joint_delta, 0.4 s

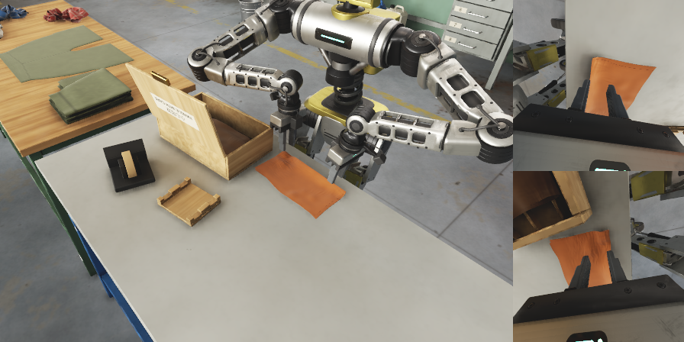R joints 67 25 -97 133 60 -90 26, 235 -42 65, 4 5 -100, -99 11 -3, 31. L joints 66 61 -95 140 -116 73 -16, 260 158 65, 1 -18 -98, 99 -12 3, 31. Torso joints 428. Base. Camera 1009 524 780, -56 -51 -66, -67 74 0

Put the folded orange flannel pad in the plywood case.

R465484453496422506527500 L449509468505402470516500 B500500500
